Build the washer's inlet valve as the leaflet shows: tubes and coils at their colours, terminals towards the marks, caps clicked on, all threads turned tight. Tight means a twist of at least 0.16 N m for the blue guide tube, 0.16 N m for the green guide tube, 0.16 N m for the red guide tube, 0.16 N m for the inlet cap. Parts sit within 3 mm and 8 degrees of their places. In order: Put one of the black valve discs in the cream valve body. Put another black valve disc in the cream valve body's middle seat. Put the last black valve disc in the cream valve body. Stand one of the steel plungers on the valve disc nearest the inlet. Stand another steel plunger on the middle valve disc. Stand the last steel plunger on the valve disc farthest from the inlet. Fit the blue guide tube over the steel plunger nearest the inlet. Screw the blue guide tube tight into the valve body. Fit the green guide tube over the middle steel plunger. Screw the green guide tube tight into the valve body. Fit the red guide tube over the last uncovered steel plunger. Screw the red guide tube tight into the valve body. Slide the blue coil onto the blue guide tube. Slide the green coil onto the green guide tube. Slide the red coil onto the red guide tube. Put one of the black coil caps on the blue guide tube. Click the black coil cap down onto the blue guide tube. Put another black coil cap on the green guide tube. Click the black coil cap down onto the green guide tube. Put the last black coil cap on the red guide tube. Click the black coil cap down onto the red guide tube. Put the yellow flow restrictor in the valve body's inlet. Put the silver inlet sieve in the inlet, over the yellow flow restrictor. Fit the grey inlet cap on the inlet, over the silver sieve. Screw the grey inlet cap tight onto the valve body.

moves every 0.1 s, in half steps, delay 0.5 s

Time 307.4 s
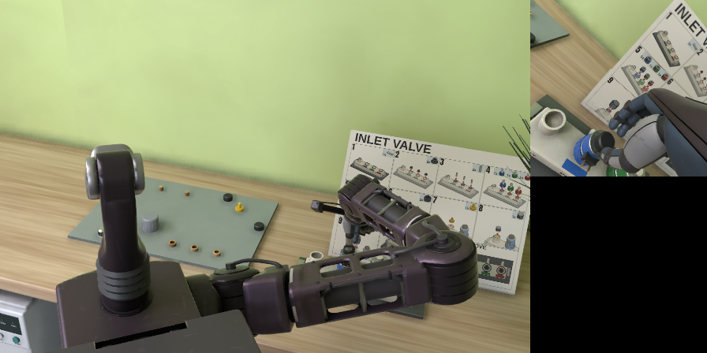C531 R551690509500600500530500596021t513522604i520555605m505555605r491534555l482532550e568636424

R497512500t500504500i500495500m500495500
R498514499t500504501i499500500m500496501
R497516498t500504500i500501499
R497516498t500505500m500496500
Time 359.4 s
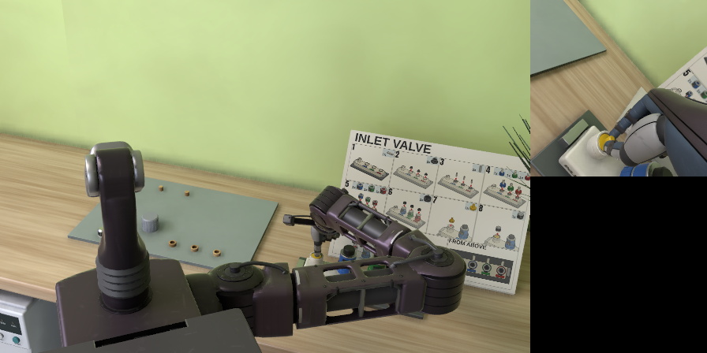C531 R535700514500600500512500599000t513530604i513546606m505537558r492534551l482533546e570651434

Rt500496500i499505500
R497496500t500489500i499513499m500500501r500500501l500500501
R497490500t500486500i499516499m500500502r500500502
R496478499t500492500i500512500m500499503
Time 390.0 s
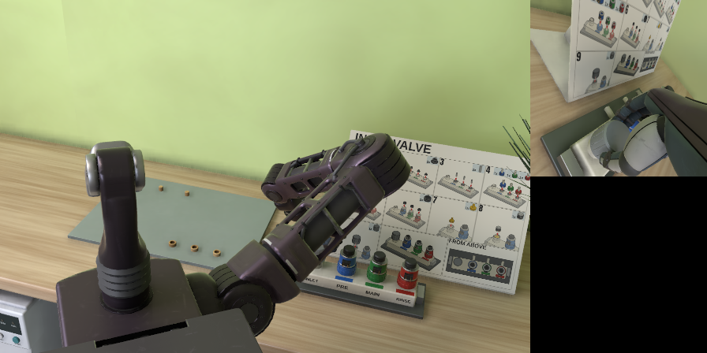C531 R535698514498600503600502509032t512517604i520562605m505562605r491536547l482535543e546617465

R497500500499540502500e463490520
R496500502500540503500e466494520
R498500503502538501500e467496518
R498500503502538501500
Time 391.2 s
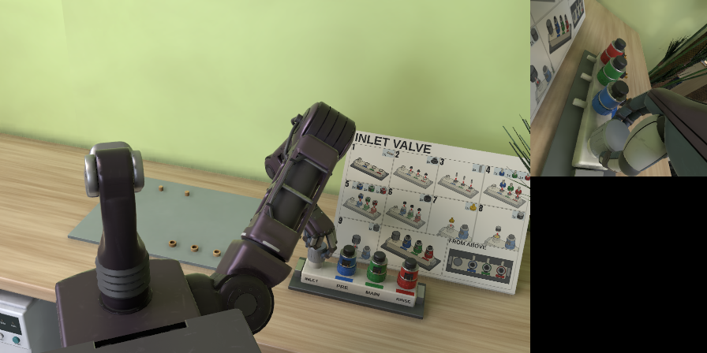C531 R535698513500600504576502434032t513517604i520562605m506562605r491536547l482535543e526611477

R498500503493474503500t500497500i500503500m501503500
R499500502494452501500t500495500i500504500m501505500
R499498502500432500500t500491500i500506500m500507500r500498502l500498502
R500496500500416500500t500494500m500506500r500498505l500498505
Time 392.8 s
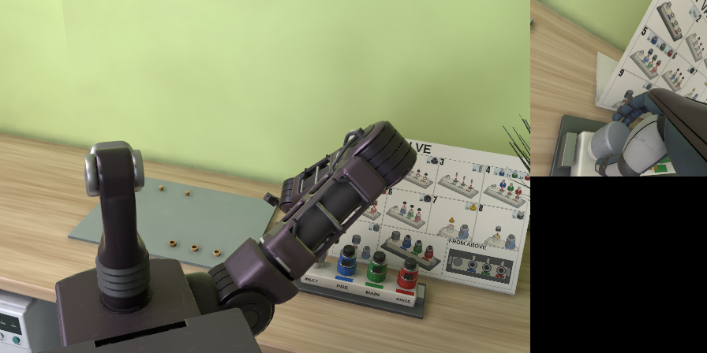C531 R534699514499600500564500577047t513510604i520569606m505569605r492534554l482533548e547609454

R498498499500394500500
R501500498497394500500
R500500500499394502500
R497500500500394500500
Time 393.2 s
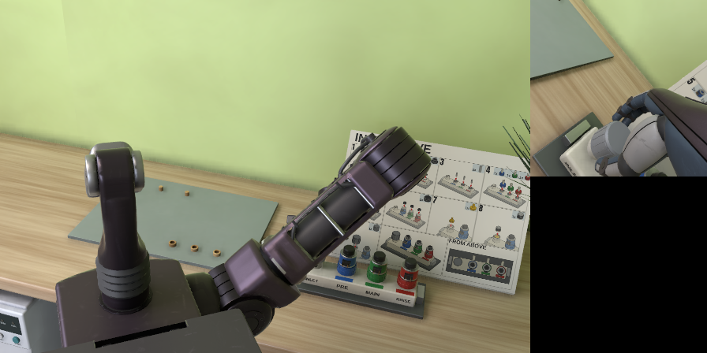C531 R534699514500600500492500600047t513510604i520569606m505569605r492534556l482533549e548606447

R497500500500398500500
R498500499498406499500e493544554
R498500499498424499500
R497498498499456502500
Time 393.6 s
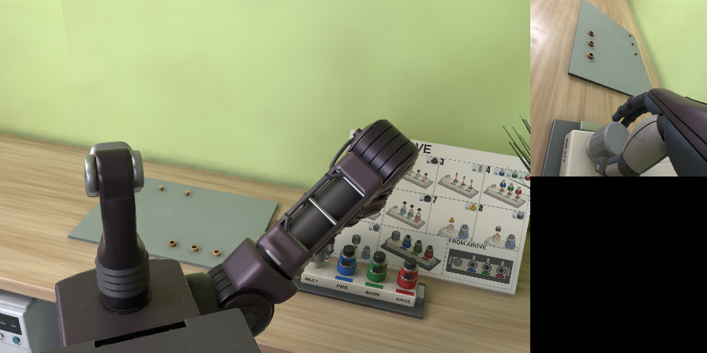C531 R535698514500600500425500566047t513510604i520569606m505569605r492534556l482533550e546608454

R497498498499484502500
hold
hold
hold
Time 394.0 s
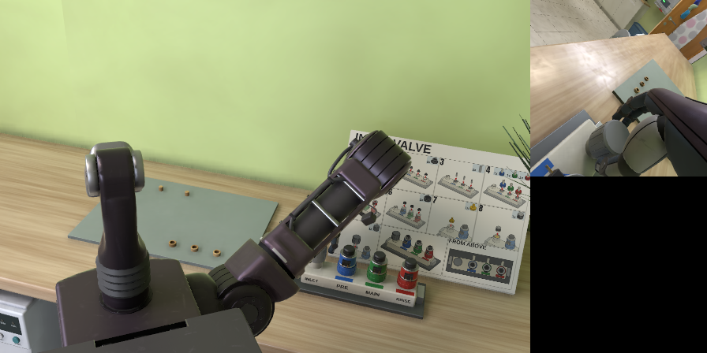C531 R535699514500600500400500499047t513510604i520569606m505569605r492534556l482533550e546617464

hold
R496500499
hold
hold
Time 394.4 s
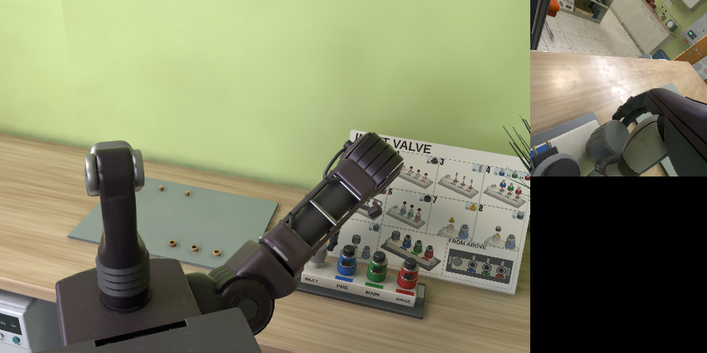C531 R535699514500600500402499479047t513510604i520569606m505569605r492534556l482533550e545620467

R497498500
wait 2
R500498497t500505500i500495500m500495500
R504496495
R502498497501502498500i500495500m500495500
R500498497t500504500i500494500m500495500
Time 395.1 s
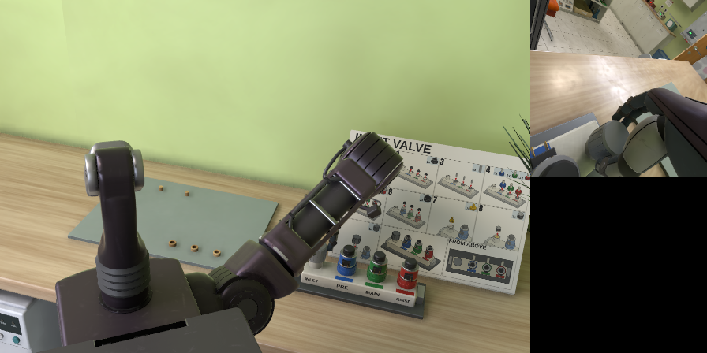C531 R534699514500600499402499480047t513510604i520569606m505569605r492534556l482533550e545620468

Rt500504500i500494500m500495500
R498500499500506500500t500499500i500496500m500495500
R498500499500532500500t500504499i499497499m500499499
R498500499500562500500t501513498i499493498m500495498r500500498l500500499
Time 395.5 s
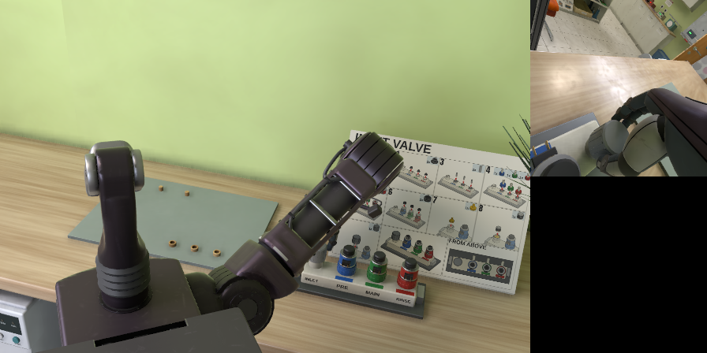C531 R535698514500600500402500480039t513513604i520565606m505565605r492534556l482533550e545620467

R500498497500586500500t502522495i498489497m500492497l500500498
R498498499502600501500t502523494i499488497m500490497r500500497e501456451
R498498499502608501500t503523494i498488497m500489497l501500498
R497498500500610500500r500500498l501500498
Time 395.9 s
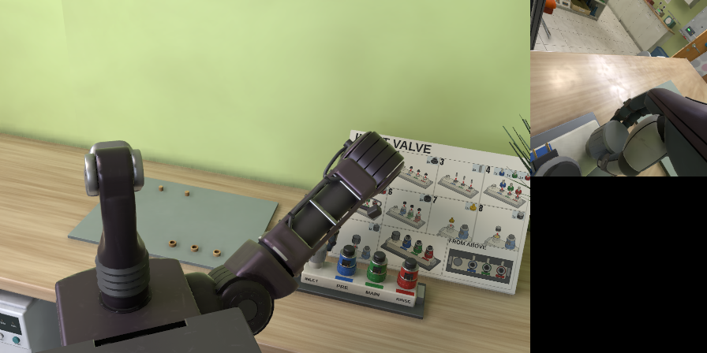C531 R535698514500600500401500484036t513513605i521562606m505562606r492534556l482533550e545619467

R497498500500612500500i498488497r500500498
R497498500500608500500r500500498l500500498
R497498500500608500500
R497498500500610500500r500500498l500500498
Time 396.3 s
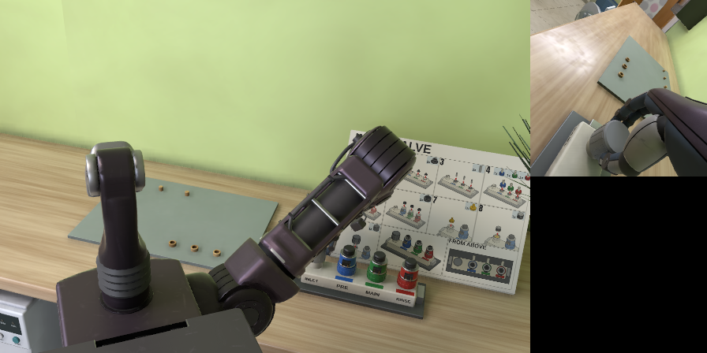C531 R535699514500600500411499545033t512516604i521561605m505561605r492533553l482533548e547612458

R497498500498608499500e514516501
R497498500498608499500e500514527
R497498500501608498500r500501498l500501499e484512550
R497498500501610498500
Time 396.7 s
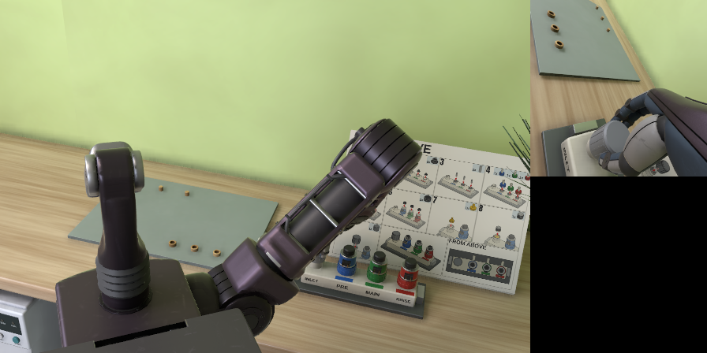C531 R535699514499600500470500595032t512516604i520561605m505561605r492533551l483533546e546605449

R497498500501608498500e460508572
R497498500500608500500
R497498500500608500500e451510568
R497498500500610500500t504523494r500501499l500501499e439504564
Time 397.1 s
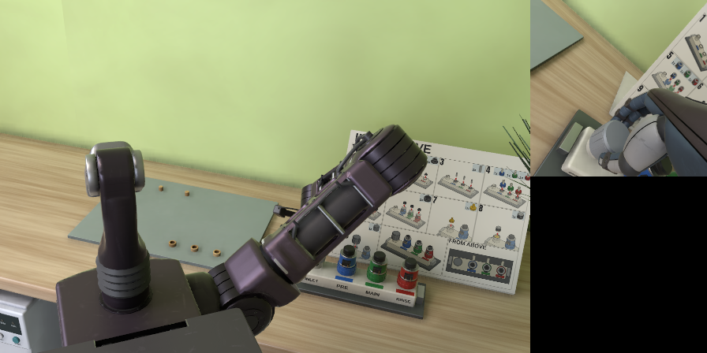C531 R535699514499600499546501589032t513516604i520561605m505561605r492533550l482533544e548607449

R497498500500610500500e435504559
R497498500500606500500e435506552
R499498502500596500500
R499498502500578500500r499501499e470518530
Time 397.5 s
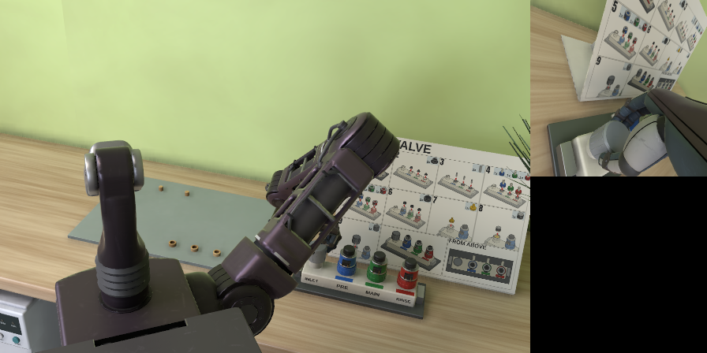C531 R535699514500600500595500530032t512516604i520561605m505561605r492534548l482534544e541609462

R499498502502546501500
hold
hold
hold
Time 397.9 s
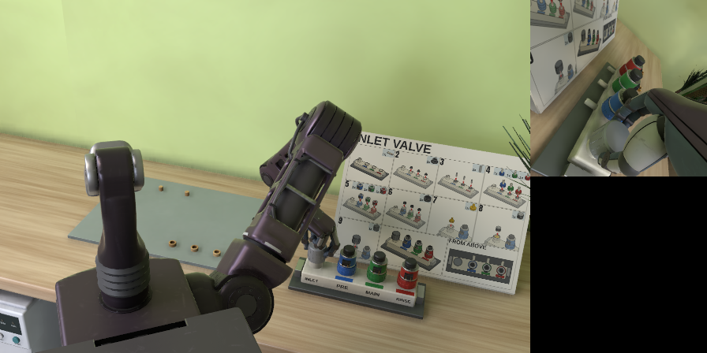C531 R535699513500600500589500454032t513516604i520561605m505561605r492535547l482535543e528610474

Rt501511498i499493499m500494498
R499498502500494500500t499500500i500499500m500499500
R499498502500468500500t500498500i500502500m500502500
R500498500502438501500t500496500i500504500m500504500
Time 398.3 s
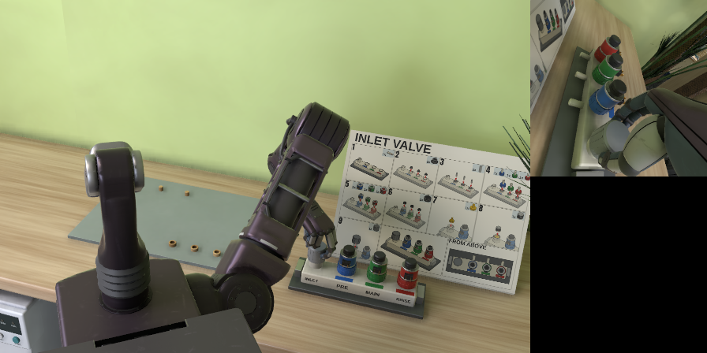C531 R535699514500600500572500431032t513516604i520561605m505562605r491536547l482535543e524612479

R500498500502412501500t500493500i500507500m500507500r500500501l500500501
R500498497500396500500i500507500m500507500r500498505l501498503e538478458
R500498497500390500500t500497500i500503500m500503500r500499504l500499504e569494446
R498500499502390501500l501498504
R498500499503392500500r500500502l500499504
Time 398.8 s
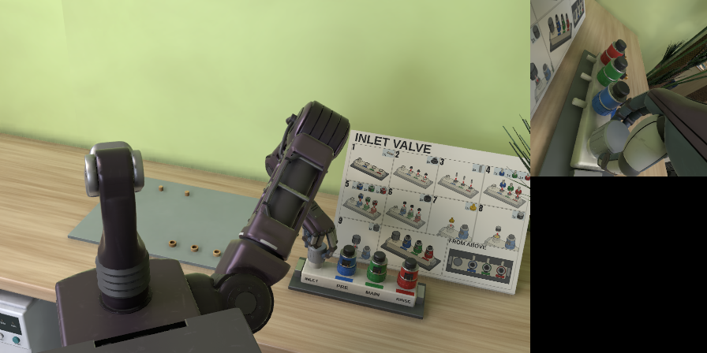C531 R535699514500600499581500442036t513515604i520564606m505564606r491536547l482535543e524612478

R497498498501390498500
R496498499500392500500r500500502
R498500499500392500500r500500502l500500501e548502431
R498500499501392498500
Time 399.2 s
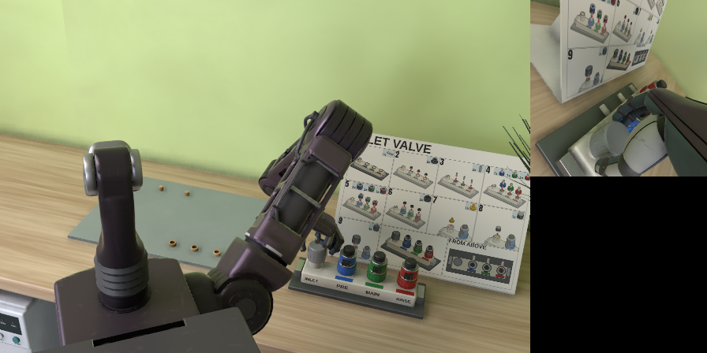C531 R535699514499600499599501511048t513509604i520570606m505570605r491534551l482534546e532607470

R498498499501392498500r500500502
R500498500502390501500l501500501
R499498502502390501500
R499498502500392500500e486500527
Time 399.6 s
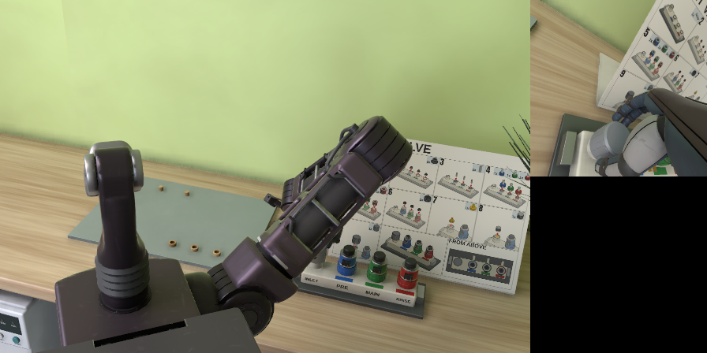C531 R535699514499600499562501578047t513509604i520569606m505569605r491534553l482533549e544607456

R497498500500390500500
R500500497498390499500
R500500500500392500500
R498500499500390500500
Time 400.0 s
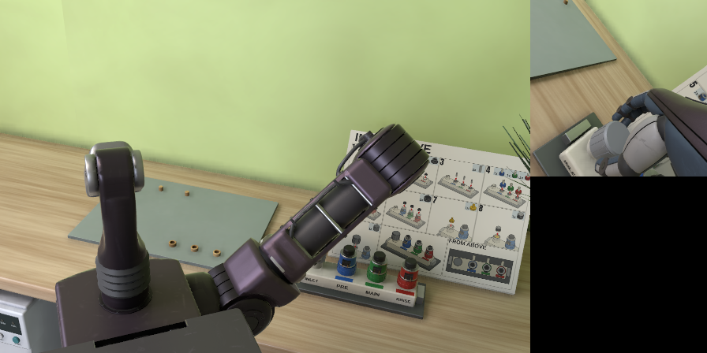C531 R535699514500600500488500599047t513509604i520569606m505569605r491534555l482533550e548606447

R498500499497394500500
R498500499497404500500
R497500500500420500500
R497498498500454500500
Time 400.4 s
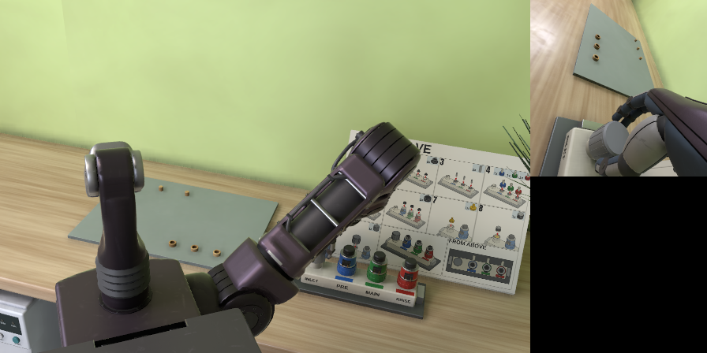C531 R535698514500600501421500561047t513509604i520569606m505569605r491534555l482533550e547608453

hold
R497498498500498500500
hold
hold
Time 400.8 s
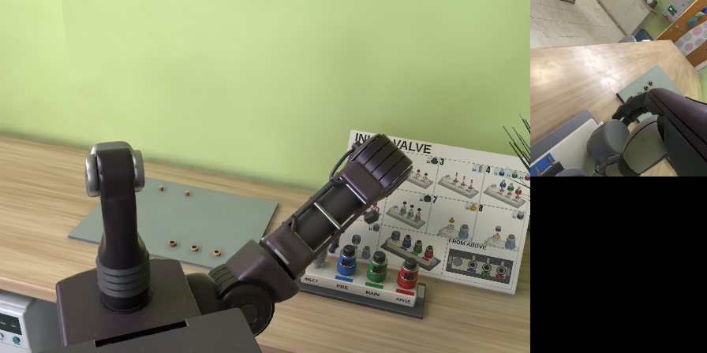C531 R535699514500600500400500493047t513509604i520569606m505569605r491534555l482533550e548618463

Rt500505500i499495500m500495500
R497498498500502500500
Rt500505500i500495500m500495500
R498498499t500504500i500494500m500495500
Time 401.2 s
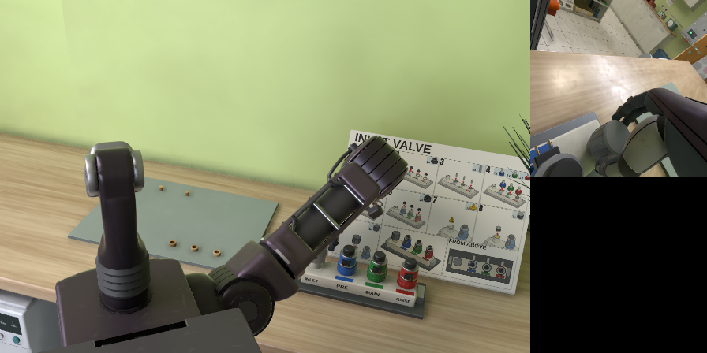C531 R535699514500600500402500479047t513509604i520569606m505569605r491534555l482533550e547621466

Rt500504500i500494500m500495500
R498500499500506500500i500497500m500494500
R498500499500532500500t500504499i500497499m500497499e502486487
R500500500500562500500t501514497i499493498m500494497r500500498l500500498
R498498499500586500500t502522494i498489497m500491496
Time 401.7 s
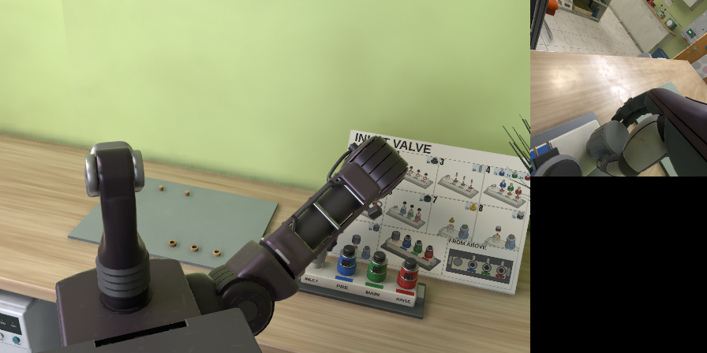C531 R535699514500600500402500480039t513513604i520565606m505565605r491534555l482533550e547621466

R498498499500602500500t502520496i498490498r500500498
R498498499500608500500t502521495i498489498m500491497r500500498l501500498
R498498499500608500500r500500498
R497498500500610500500r500500498l501500498
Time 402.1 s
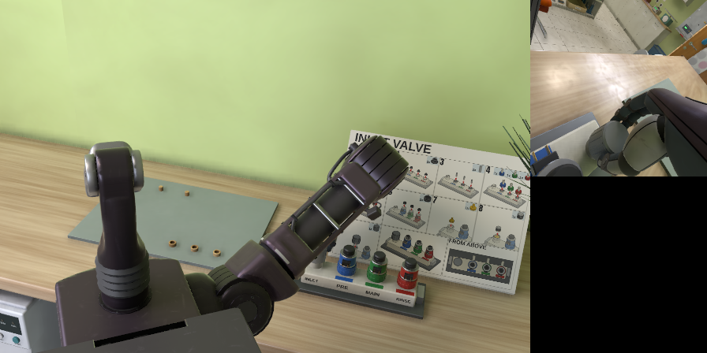C531 R535699514500600500401500489035t513514605i520562606m505562606r491534555l482533550e547619465

R497498500501610498500r500500498l500500498
R497498500501608498500
R497498500500608500500t504521494r500500498l500500498
R497498500500608500500
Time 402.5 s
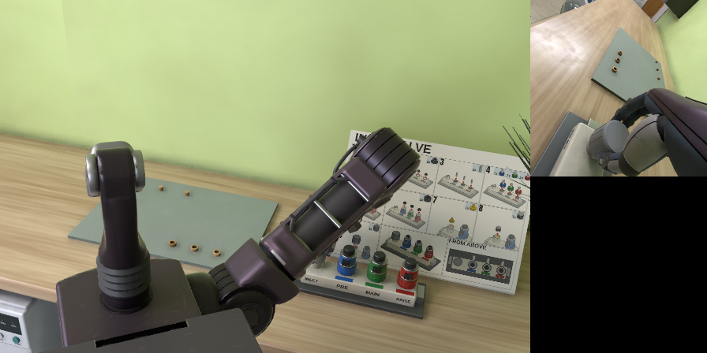C531 R535699514499600500416500555033t512516604i520561605m505561605r491534553l482533548e548611455

R497498500498608499500e492508531
R497498500498608499500t503521495m500490497r500501498l500501499e474504553
R496498502501608498500
R496498502501608498500
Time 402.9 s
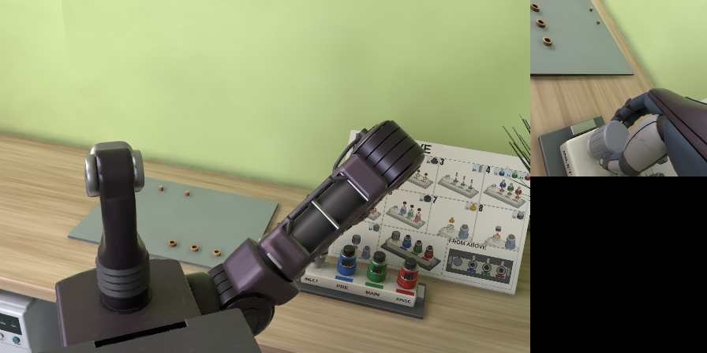C531 R535699514500600500480500598032t512516604i520561605m505561605r492534551l482533546e547605448

R498498503500608500500
R499498502500610500500
R497498500500610500500e450512562
R497498500500608500500m500491497r500501499l500501499e440508558
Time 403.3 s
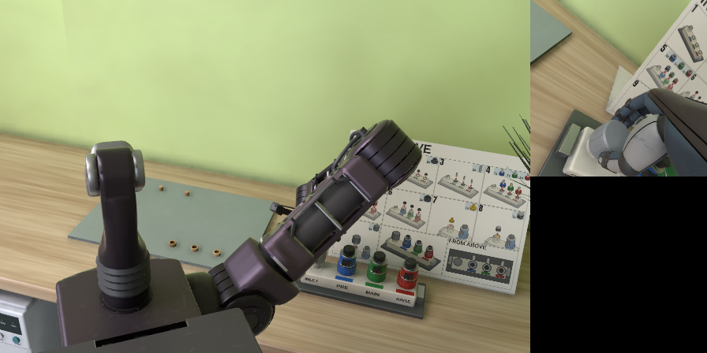C531 R535699513499600499555501583032t513517604i520562606m505562605r492534549l482533544e545606452

R497498500500608500500e438508554
R497498500500596500500e447510543
R499498502500578500500e461512533
R499498502500546500500
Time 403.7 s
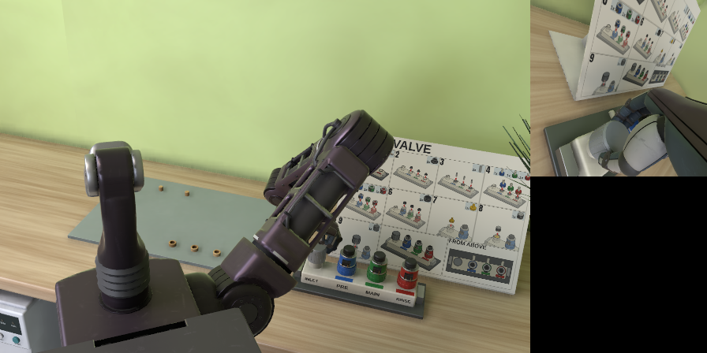C531 R535699513500600500598500520032t513516604i520562606m505561605r492535548l482534544e538609466

R497498500502518501500
hold
hold
Rt503515497i499491498m500492498
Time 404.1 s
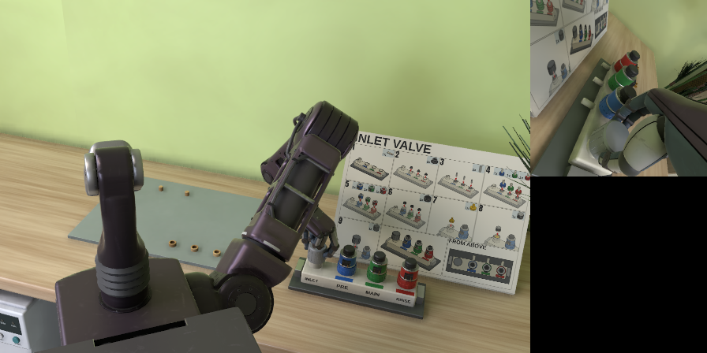C531 R535699513500600500585500447032t513517604i520562606m505561605r492536547l482535543e526611476

R498498499500494500500t501505499i500497499m500497499
R500498500500470500500t500499500i500501500m500501500
R499498502500440500500t500497500i500503500m500503500
R498498499500412500500t500495500i500505500m500505500e518476469
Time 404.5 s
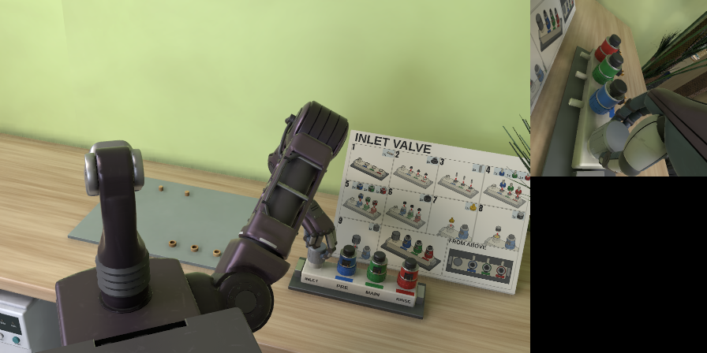C531 R535699514500600500572500431032t512517604i520562606m505562605r492536547l482535543e524612479

R500498497500398500500t500492500i499507500m501507500r500500503l500500502e545482456
R500498497500392500500t500495500i499505500m501505500r500499503l500499503e570496445
R500500497500392500500i500502500m501502500r500498506l501498505e585508438
R498500499503392500500r500500504l500499503e585514431
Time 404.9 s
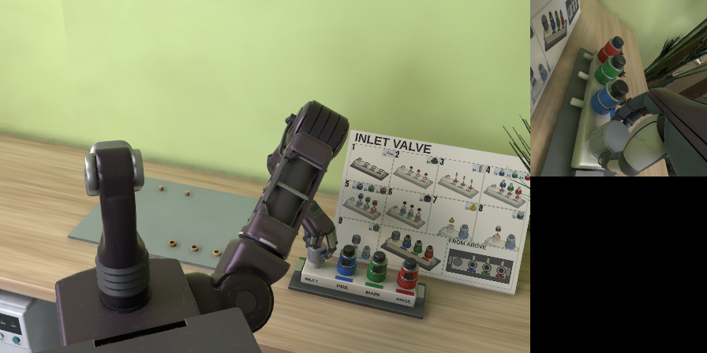C531 R535699514500600500578500437034t513516604i521563605m505563605r492536547l482535543e524611478

R497500500503390500500m500499500r500500503l500500503
R496498499501390498500r500500502l500500502
R497498498501392498500r500499503e538494431
R498498499500390500500r500500502
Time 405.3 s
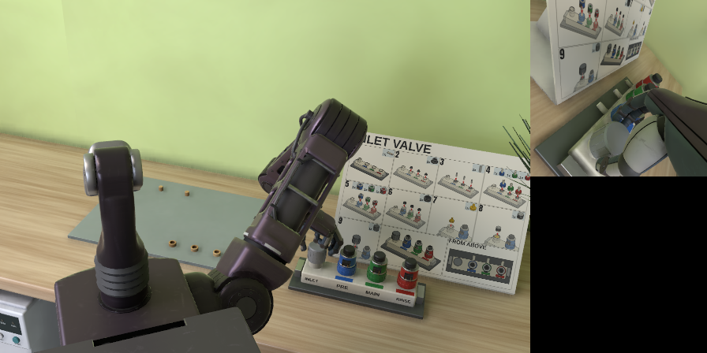C531 R535699514499600499600501501048t513509604i520569606m505570605r492535549l482534544e532608469

R500498500500390500500r500500501l500500501
R500498500500390500500
R500498500503392500500
R499498502503392500500e479496532
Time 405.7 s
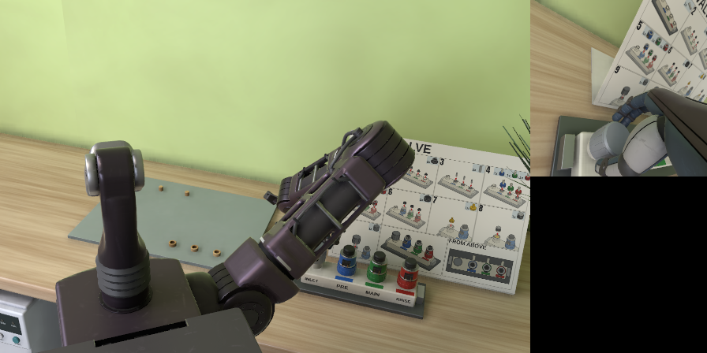C531 R535699514500600500570500572048t513509604i520570605m506569605r492535553l482533548e547609455

R499500502500390500500
R501500498498390499500
R500500500498390499500
R498500499498392499500
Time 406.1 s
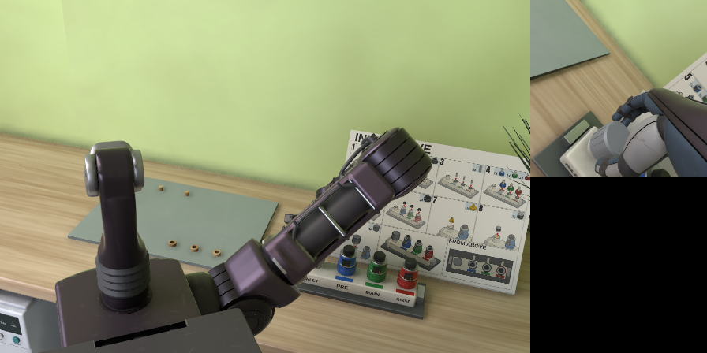C531 R535699514500600499498501600048t513509604i520570605m505569605r492534555l482533550e548606447

R498500499499394502500
R498500499499406502500
R498500499499422502500
R497498498500452500500
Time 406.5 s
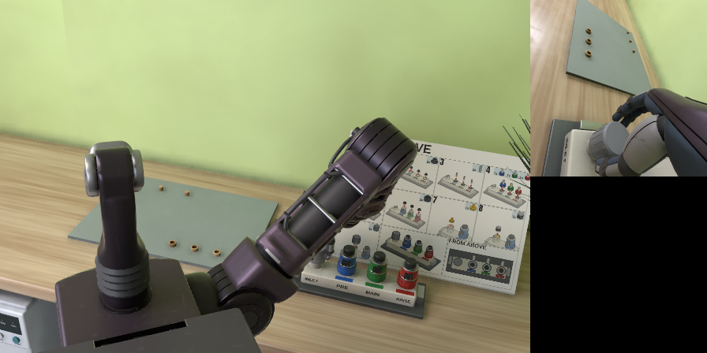C531 R535699514500600501427500569048t513509604i520570605m505569605r492534555l482533550e545607454

hold
hold
R498498499
hold
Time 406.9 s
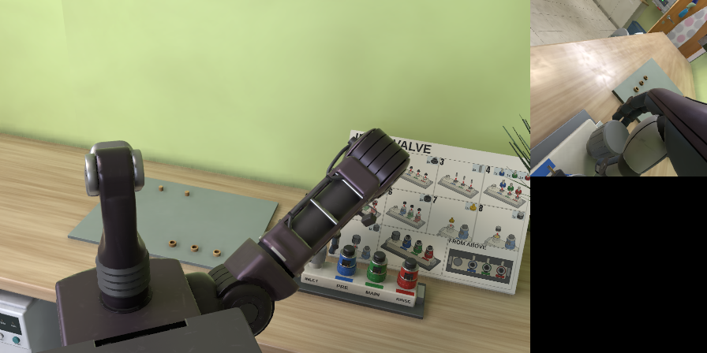C531 R535699514500600500400500501048t513509604i520570605m505569605r492534555l482533550e546617464

Rt500505500i500495500m500495500
hold
Rt500505500i500495500m500495500
Rt500504500i500495500m500495500
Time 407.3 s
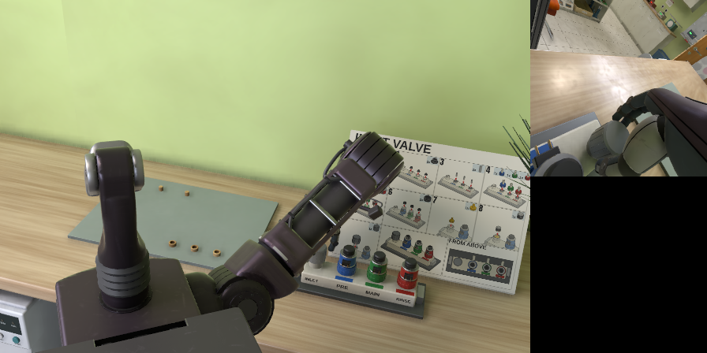C531 R535699514500600500402500479048t513509604i520570605m505569605r492534555l482533550e545619467

R497500500500502500500t500504500i500494500m500495500
Rt500504500i500494500m500497500
R498498499500506500500i499498499m500498499
R498498499500532500500t501513498i499494499m500495498r500500498l501500499
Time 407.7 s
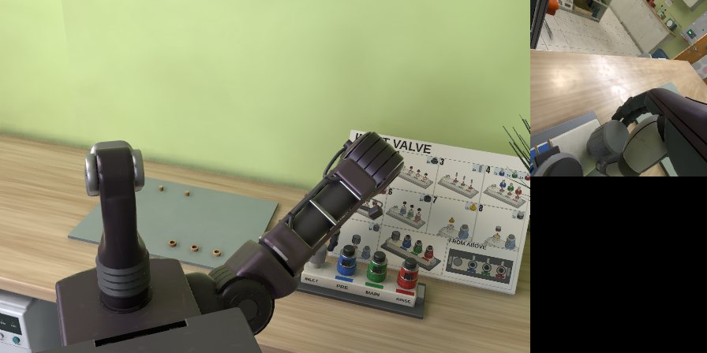C531 R535699514500600500402500480041t513512604i520566606m505566605r492534555l482533550e545619467

R500500500500562500500t502521495i498490498m499491497l501500498
R498500499500586500500t502523494i498489498m499490497r500500497
R498498499500600500500t502523494i498487497m499488497l501500498
R497498498500608500500r500500498l500500498
